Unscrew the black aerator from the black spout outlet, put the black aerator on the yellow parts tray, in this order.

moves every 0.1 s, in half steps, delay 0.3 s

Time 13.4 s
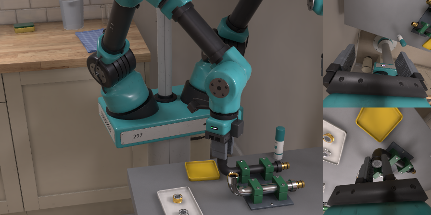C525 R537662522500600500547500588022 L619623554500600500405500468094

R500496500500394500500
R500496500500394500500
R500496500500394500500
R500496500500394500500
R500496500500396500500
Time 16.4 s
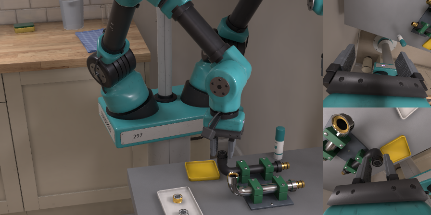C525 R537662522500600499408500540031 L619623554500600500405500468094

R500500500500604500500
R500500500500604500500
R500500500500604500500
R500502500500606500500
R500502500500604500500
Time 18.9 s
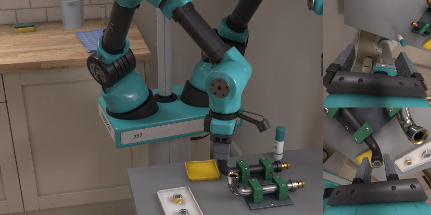C525 R537662522500600500474500404031 L619623554500600500405500468094

hold
hold
R500500500500496500500
R500498500500464500500
R500498500500422500500
R500498500500400500500
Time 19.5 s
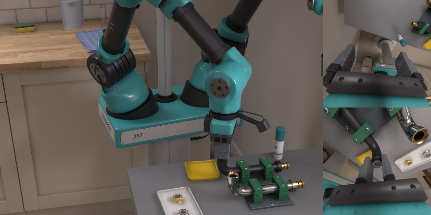C525 R537663522500600500473500404023 L619623554500600500405500468094

R499498498500394500500
R499498498500396500500
R499498498500394500500
R499498498500394500500
R499498498500396500500
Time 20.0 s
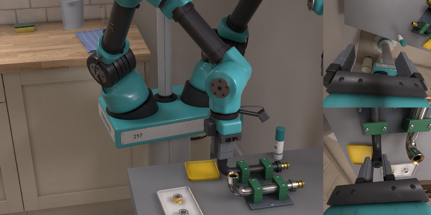C525 R537663522500600500540500408023 L619623554500600500405500468094

R499498498500394500500
R499498498500392500500
R499498498500394500500
R499498498500394500500
R499498498500394500500
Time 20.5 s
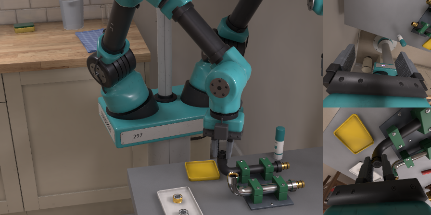C525 R537663522500600499599500483023 L619623554500600500405500468094

R499498498500394500500
R499498498500392500500
R499496498500396500500
R500496500500396500500
R500496500500394500500
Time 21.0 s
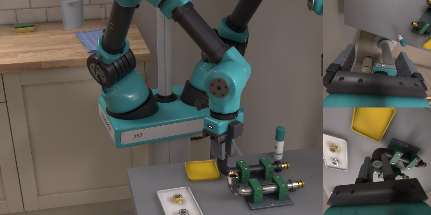C525 R537662522500600500575500567023 L619623554500600500405500468094

R500496500500394500500
R500496500500394500500
R500496500500396500500
R500496500500394500500
R500496500500394500500
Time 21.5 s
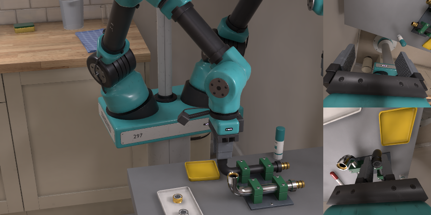C525 R537662522501600500475500597023 L619623554500600500405500468094

R500496500500394500500
R500496500500394500500
R500496500500394500500
R500496500500394500500
R500496500500396500500
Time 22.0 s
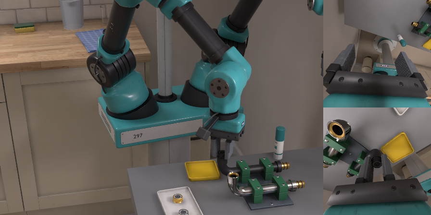C525 R537662522500600500405500532023 L619623554500600500405500468094

R500496500500394500500
R500496500500414500500
R500496500500454500500
hold
hold
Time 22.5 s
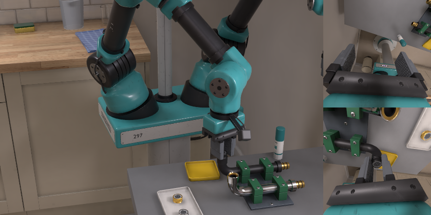C525 R537662522500600500421500439023 L619623554500600500405500468094

R500500500
hold
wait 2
R500500500500500500510
R500500500500500500508
hold
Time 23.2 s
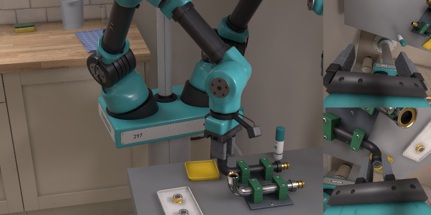C525 R537662522500600500435500424023 L619623554500600500405500468094

hold
hold
R500500500500530500500
R500498500500568500500
R500496500500592500500
R500498500500600500500
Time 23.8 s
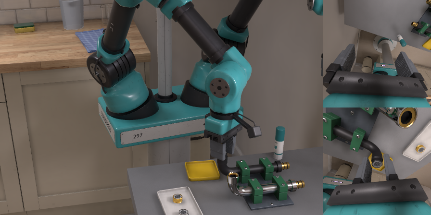C525 R537662522500600500433500426031 L619623554500600500405500468094

R500500500500604500500
R500500500500606500500
R500500500500606500500
R500500500500604500500
R500500500501608502500
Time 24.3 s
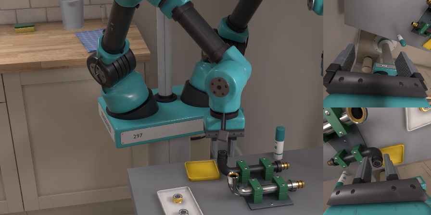C525 R537662522501600500400501507031 L619623554500600500405500468094

R500500500501604502500
R500500500500606500500
R500500500500604500500
R500500500500604500500
R500500500500606500500
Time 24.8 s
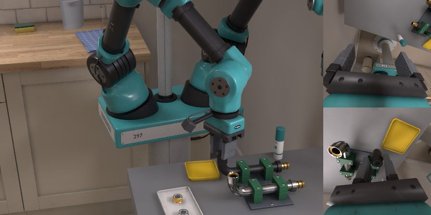C525 R537662522500600500451500587031 L619623554500600500405500468094

R500500500500606500500
R500502500500606500500
R500502500500606500500
R498500501500604500500
R500500500500604500500
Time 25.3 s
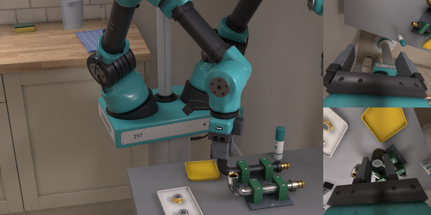C525 R537662522500600500547500588031 L619623554500600500405500468094

R500500500500604500500
R500500500500604500500
R500500500500606500500
R500500500500604500500
R500500500500604500500
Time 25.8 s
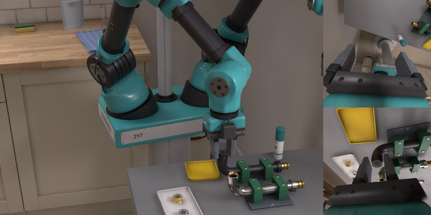C525 R537662522500600500598500520031 L619623554500600500405500468094

R500500500500604500500
R500500500500604500500
R500500500500606500500
R500500500500606500500
R500500500500606500500
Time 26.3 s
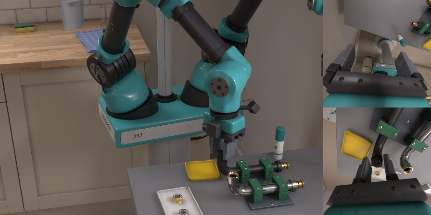C525 R537662522500600500562499422031 L619623554500600500405500468094

R500500500500594500500
R500500500500558500500
R500500500500520500500
hold
R500500500500500500500
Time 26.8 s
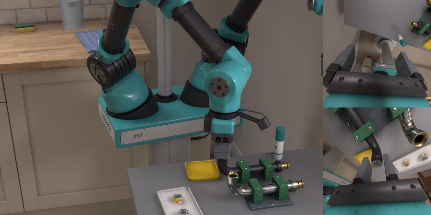C525 R537662522500600500476500403031 L619623554500600500405500468094

hold
R500500500500500500469
hold
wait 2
R500500500500490500500
R500500500500452500500
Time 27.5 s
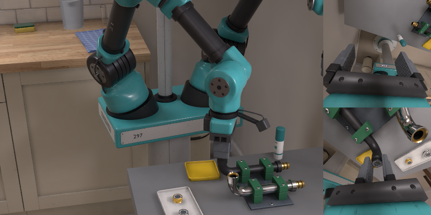C525 R537662522500600500472500404023 L619623554500600500405500468094

R500500500500414500500
R500500500500398500500
R500500500500394500500
R500500500500396500500
R500500500500392500500
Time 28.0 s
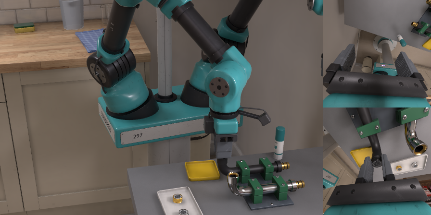C525 R537662522500600500517500401023 L619623554500600500405500468094

R500500500500396500500
R500498500500396500500
R500498500500394500500
R500498500500394500500
R500498500500394500500
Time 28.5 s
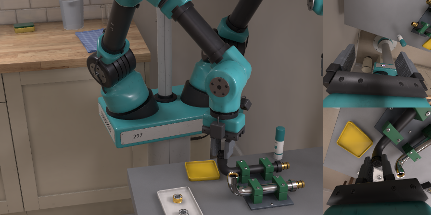C525 R537662522500600500591500459023 L619623554500600500405500468094

R500498500500396500500
R500498500500394500500
R500498500500396500500
R500498500500392500500
R500498500500394500500
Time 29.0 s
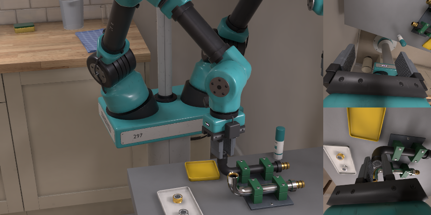C525 R537662522500600499584500554023 L619623554500600500405500468094

R500496500500394500500
R500496500500394500500
R500496500500394500500
R500496500500396500500
R500496500500394500500
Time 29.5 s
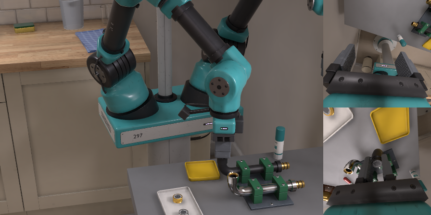C525 R537662522500600499500501600023 L619623554500600500405500468094

R500496500500396500500
R500496500500396500500
R500496500500392500500
R500496500500392500500
R500494500500396500500
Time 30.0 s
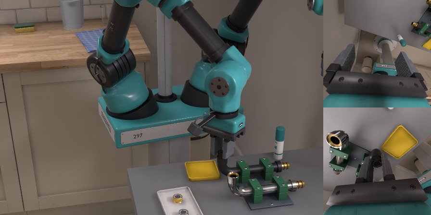C525 R537662522500600500422501563023 L619623554500600500405500468094

R500494500500394500500
R500498500500396500500
R500502500500396500500
R500502500500426500500
R500500500500468500500
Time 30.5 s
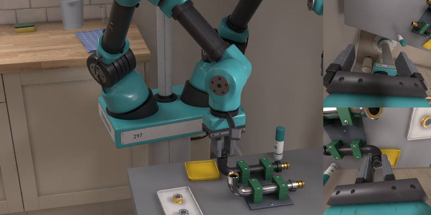C525 R537661522500600500409500460023 L619623554500600500405500468094

hold
hold
R498488501501502502500
R495476506501506502500
R485466517500508500500
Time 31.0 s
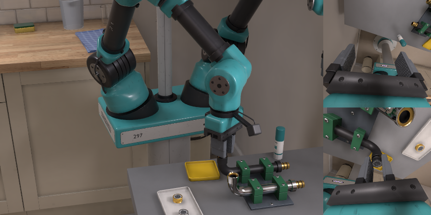C525 R537661522500600500434500425023 L619623554500600500405500468094

R470470532502506499500
R457492549
R450524556
R461558544500496500500
R478580524500494500500
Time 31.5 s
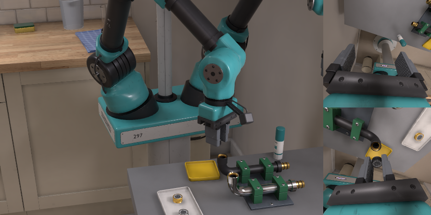C525 R532655527500600500431500428023 L619623554500600500405500468094

R492578509500494500500
R497564503500494500500
R498546501
R500530500500498500500
R502514499
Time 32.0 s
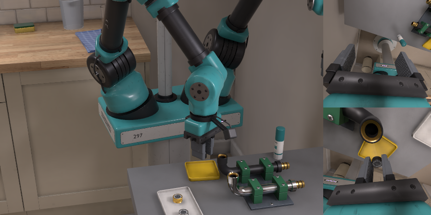C525 R525670535500600500433500426023 L619623554500600500405500468094

hold
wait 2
R500502500
R500506500
R500510500
R500510500
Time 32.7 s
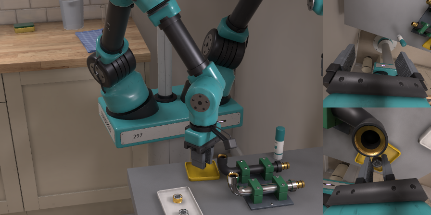C525 R525677535500600500435500424023 L619623554500600500405500468094

R500510500
R498510501
R498510501
R500506500
R500504500
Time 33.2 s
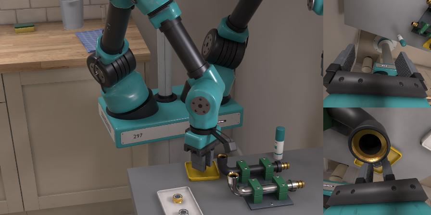C525 R525679535500600500435500424023 L619623554500600500405500468094

R500504500
R500506500
R500500500
hold
hold
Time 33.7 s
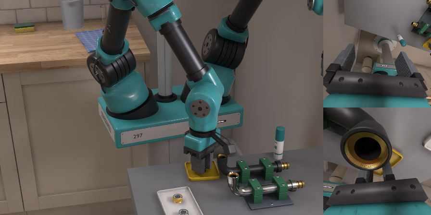C525 R525681535500600500435500424023 L619623554500600500405500468094

hold
hold
hold
R500500500500500500510
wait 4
R500492500
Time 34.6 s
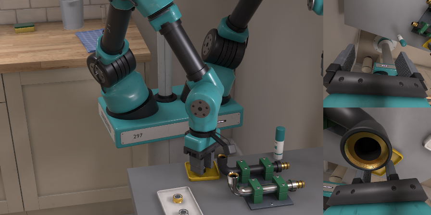C525 R525681535500600500435500424032 L619623554500600500405500468094

R500478500
R502460499
R502444499
R500432500
R500424500
R500422500
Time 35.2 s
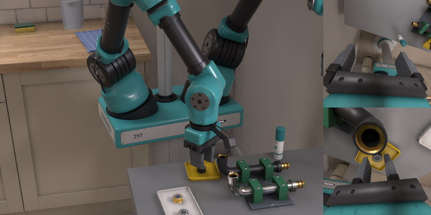C525 R525675535500600500435500424033 L619623554500600500405500468094

R500426500
R500436500
R500452500
R500474500
hold
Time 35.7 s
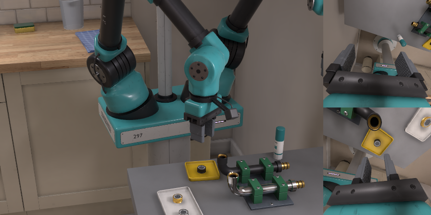C525 R525657535500600500435500424033 L619623554500600500405500468094

R502500499
hold
R500500500
hold
hold
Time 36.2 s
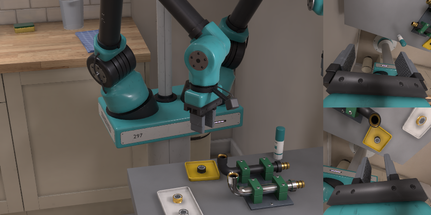C525 R525650535500600500435500424033 L619623554500600500405500468094

hold
hold
hold
hold
hold
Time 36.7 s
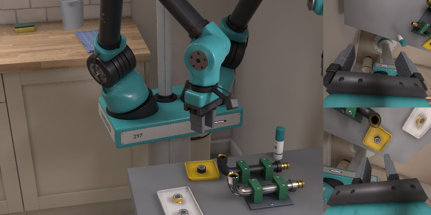C525 R525650535500600500435500424033 L619623554500600500405500468094

hold
hold
hold
hold
hold
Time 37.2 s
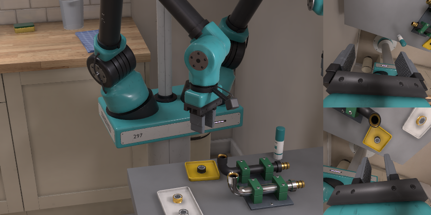C525 R525650535500600500435500424033 L619623554500600500405500468094

done
